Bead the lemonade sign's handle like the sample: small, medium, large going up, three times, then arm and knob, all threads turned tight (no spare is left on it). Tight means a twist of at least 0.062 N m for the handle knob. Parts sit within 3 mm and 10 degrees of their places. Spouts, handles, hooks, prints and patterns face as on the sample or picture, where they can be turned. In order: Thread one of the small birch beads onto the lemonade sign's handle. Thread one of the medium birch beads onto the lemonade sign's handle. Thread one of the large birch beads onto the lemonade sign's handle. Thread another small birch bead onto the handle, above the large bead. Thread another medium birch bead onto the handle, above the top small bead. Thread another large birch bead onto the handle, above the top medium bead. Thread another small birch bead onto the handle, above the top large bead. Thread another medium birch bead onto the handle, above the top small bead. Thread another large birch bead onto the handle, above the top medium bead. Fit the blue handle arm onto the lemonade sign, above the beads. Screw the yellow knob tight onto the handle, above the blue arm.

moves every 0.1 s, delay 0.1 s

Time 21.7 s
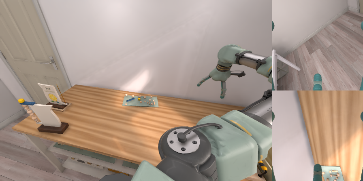C533 R622584391525592530423538448142t500418647i571541647m429541647e608533303 L357535175417525550551496586142t500582647i571459647m429459647e411582114 E444533

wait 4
R500498499
hold
hold
B502501500
B508502500
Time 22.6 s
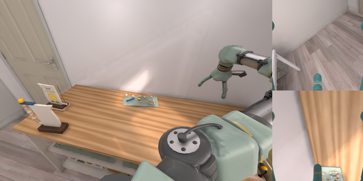C533 R622584391525592530423538448142t500418647i571541647m429541647e608533303 L357535175417525550551496586142t500582647i571459647m429459647e411582114 E444533

B519505500
B530508500
B539510500
B547512499
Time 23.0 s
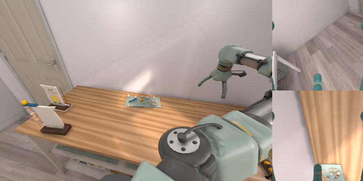C533 R622584391525592530423538448142t500418647i571541647m429541647e608533303 L356534176417525550551496586142t500582647i571459647m429459647e412582114 E444533

B555515499
B560516499
B563517500
B565517500
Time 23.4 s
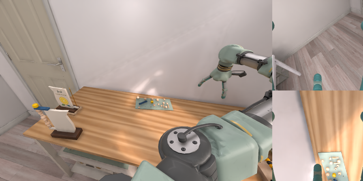C533 R622584391525592530423538448142t500418647i571541647m429541647e608533303 L357535175417525550551496586142t500582647i571459647m429459647e411582114 E444533

B565517500
B564517499
B560516499
B555515500
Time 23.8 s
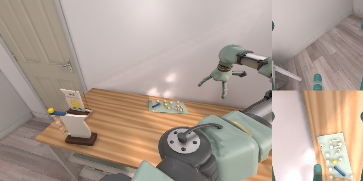C533 R623584391525592530423538448142t500418647i571541647m429541647e612533302 L357535175417525550551496586142t500582647i571459647m429459647e415582113 E444533

B547513500
B539510500
B530507499
B520505500
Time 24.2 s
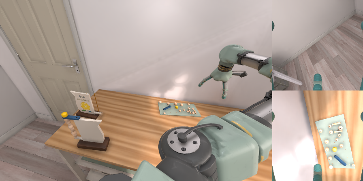C533 R623583390526592530423538448142t500418647i571541647m429541647e611533302 L358535175417525550551496586142t500582647i571459647m429459647e414582113 E444533

B509503500
hold
hold
hold
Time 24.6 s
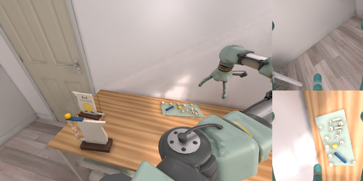C533 R623584390525592530423538448142t500418647i571541647m429541647e609533302 L358535175417525550551496586142t500582647i571459647m429459647e412582114 E444533

hold
hold
hold
hold
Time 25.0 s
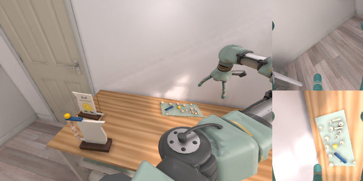C533 R622584391525592530423538448142t500418647i571541647m429541647e608533303 L357535175417525550551496586142t500582647i571459647m429459647e412582114 E444533

hold
hold
B497494500
B492483500
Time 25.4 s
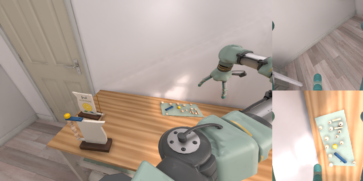C533 R623583391525592530423538448142t500418647i571541647m429541647e609533303 L357535175417525550551496586142t500582647i571459647m429459647e412582115 E444533

B489475500
B490477500
hold
hold
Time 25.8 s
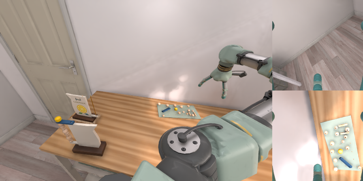C533 R622585391525592530423537448142t500418647i571541647m429541647e606533302 L357534175417525550551497586142t500582647i571459647m429459647e409581113 E444533

hold
hold
hold
hold
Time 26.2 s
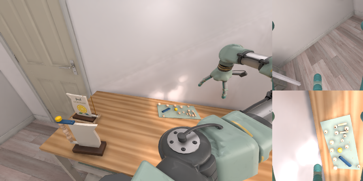C533 R623583391526592530423539449142t500418647i571541647m429541647e610533304 L357536175417525550551495586142t500582647i571459647m429459647e413582115 E444533

hold
hold
hold
hold
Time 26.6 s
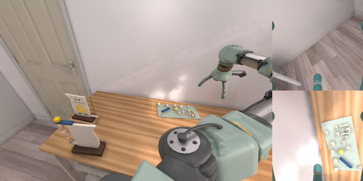C533 R622584391525592530423538448142t500418647i571541647m429541647e608533303 L357534175417525550551496586142t500582647i571459647m429459647e411582114 E444533

R495504499499500501500t500505500i496498500m504498500
R491512501498500502500t500512500i490494500m510494500
R487519502496499503500i490494500m510494500
R485522503495499503500t500510499i491495499m509495499
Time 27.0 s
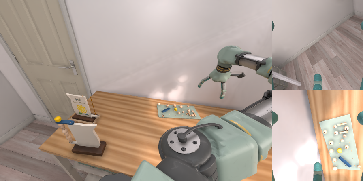C533 R620587391524593528423536448128t500428647i562536647m438536647e608534305 L357535175417525550551496586142t500582647i571459647m429459647e411582114 E444533

R484523503495499504500t500507500i491495500m509495500
R483524503495500504500t500506500i490495500m510495500
R483524502496500504500t500505500i490494500m510494500
R483524502495500504500t500506500i490494500m510494500
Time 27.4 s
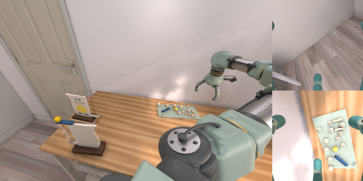C533 R615595392519595523422529445106t500436647i551530647m449530647e607536308 L357535175417525550551496586142t500582647i571459647m429459647e411582114 E444533

R483524502495499504500t500507500i490494500m510494500
R483524503495499504500t500508500i490494500m510494500
R482524503495499504500t500508500i490494500m510494500
R483524503495499504500t500508500i490494500m510494500
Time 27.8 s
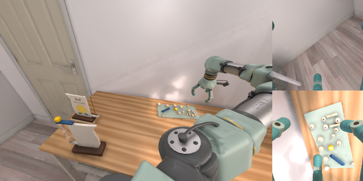C533 R609603393515597518421523443085t500444647i541524647m459524647e606538312 L357535175417525550551496586142t500582647i571459647m429459647e411582114 E444533

R483524502496499504500t500509500i490494500m510494500
R484524502496500504500t500509500i489494500m511494500
R483524502495500504500t500512500i489494500m511494500
R483524502495500504500t500512500i489494500m511494500e494513516
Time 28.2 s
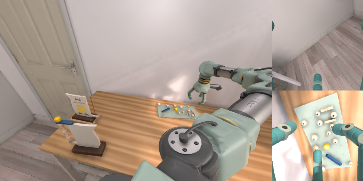C533 R603612394510599512420516442057t500456647i528516647m472516647e604542318 L357535175417525550551496586142t500582647i571459647m429459647e411582114 E444533

R483524503495499504500t500512500i490494500m510494500e494514515
R483524503496499504500t500512500i495497500m505497500e494513514
R483524502495499504500t500512500i496498500m504498500e493512514
R483524502495499504500t500507500i498499499m502499499
